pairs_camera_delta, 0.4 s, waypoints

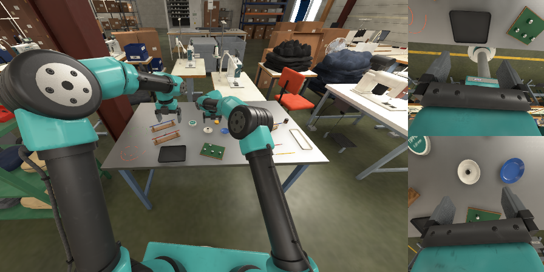R 54 -111 935, -1 54 84, 100 -5 5, 94. L -179 -89 712, 0 74 68, 100 5 -6, 94. Camera 687, 0 -74 -68

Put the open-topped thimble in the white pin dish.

done
